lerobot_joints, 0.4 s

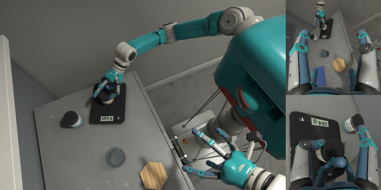R joints 27 47 -12 99 54 -61 89, 587 -333 80, 69 32 -65, 42 -91 0, 55, tips 0 -32 123, 72 0 123, 0 36 125, 17 0 79. L joints 54 33 -16 131 -103 91 -78, 382 62 284, 28 -74 -61, -94 -33 -3, 126, tips 0 73 123, 73 0 123, 0 -73 123, -73 0 123. Torso joints 474. Camera 542 60 768, -14 -41 -90, -92 40 -4
{"right_j1.pos": 27.0, "right_j2.pos": 46.9, "right_j3.pos": -12.3, "right_j4.pos": 98.8, "right_j5.pos": 54.5, "right_j6.pos": -61.4, "right_j7.pos": 89.1, "right_grip.pos": 44, "right_thumb_x.pos": 0.0, "right_thumb_y.pos": -32.0, "right_thumb_z.pos": 122.6, "right_index_x.pos": 72.4, "right_index_y.pos": 0.0, "right_index_z.pos": 123.3, "right_middle_x.pos": 0.0, "right_middle_y.pos": 36.4, "right_middle_z.pos": 125.2, "right_ring_x.pos": 17.2, "right_ring_y.pos": 0.0, "right_ring_z.pos": 79.0, "left_j1.pos": 54.1, "left_j2.pos": 33.3, "left_j3.pos": -15.6, "left_j4.pos": 130.9, "left_j5.pos": -103.4, "left_j6.pos": 90.8, "left_j7.pos": -77.8, "left_grip.pos": 100, "left_thumb_x.pos": 0.0, "left_thumb_y.pos": 72.7, "left_thumb_z.pos": 123.1, "left_index_x.pos": 72.8, "left_index_y.pos": 0.0, "left_index_z.pos": 123.1, "left_middle_x.pos": 0.0, "left_middle_y.pos": -72.8, "left_middle_z.pos": 123.1, "left_ring_x.pos": -72.8, "left_ring_y.pos": 0.0, "left_ring_z.pos": 123.1, "t1.pos": 474.3}

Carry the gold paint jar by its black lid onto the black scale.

{"right_j1.pos": 27.0, "right_j2.pos": 46.8, "right_j3.pos": -12.4, "right_j4.pos": 98.7, "right_j5.pos": 54.5, "right_j6.pos": -61.4, "right_j7.pos": 89.1, "right_grip.pos": 73, "right_thumb_x.pos": 0.0, "right_thumb_y.pos": -56.9, "right_thumb_z.pos": 122.6, "right_index_x.pos": 72.3, "right_index_y.pos": 0.0, "right_index_z.pos": 123.3, "right_middle_x.pos": 0.0, "right_middle_y.pos": 52.4, "right_middle_z.pos": 125.2, "right_ring_x.pos": 17.3, "right_ring_y.pos": 0.0, "right_ring_z.pos": 79.6, "left_j1.pos": 54.1, "left_j2.pos": 33.3, "left_j3.pos": -15.6, "left_j4.pos": 130.9, "left_j5.pos": -103.4, "left_j6.pos": 90.8, "left_j7.pos": -77.8, "left_grip.pos": 100, "left_thumb_x.pos": 0.0, "left_thumb_y.pos": 72.7, "left_thumb_z.pos": 123.1, "left_index_x.pos": 72.8, "left_index_y.pos": 0.0, "left_index_z.pos": 123.1, "left_middle_x.pos": 0.0, "left_middle_y.pos": -72.8, "left_middle_z.pos": 123.1, "left_ring_x.pos": -72.8, "left_ring_y.pos": 0.0, "left_ring_z.pos": 123.1, "t1.pos": 474.3}
